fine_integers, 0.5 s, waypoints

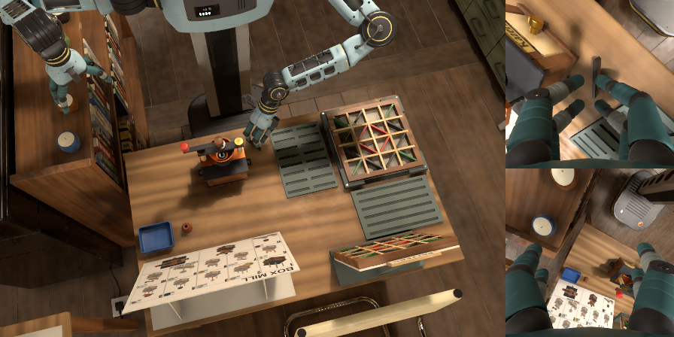R 286 -395 353, 0 0 -100, -50 87 0, 112, tips 19 -66 131, 19 66 131, -19 66 131, -19 -66 131. L 379 30 41, 24 -33 -91, -55 73 -41, 12, tips 19 14 131, 19 -14 131, -19 -14 131, -19 14 131. Base. Camera 930 -83 1232, -35 6 -93, 22 97 -2
28567,-39476,35277,8075,-30358,-15,11170,1858,-6587,13115,1857,6571,13121,-1857,6571,13121,-1857,-6575,13119,37851,2997,4150,-9321,28003,-5999,1235,1885,1424,13083,1857,-1432,13123,-1857,-1435,13124,-1857,1437,13113,0,0,0

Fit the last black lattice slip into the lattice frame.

28581,-39474,35273,8077,-30359,-20,11170,1858,-6583,13117,1857,6567,13123,-1857,6567,13122,-1857,-6567,13123,38297,2747,1195,-8946,28238,-5762,1245,1884,1443,13167,1857,-1463,13133,-1857,-1424,13150,-1857,1442,13140,-4,6,1
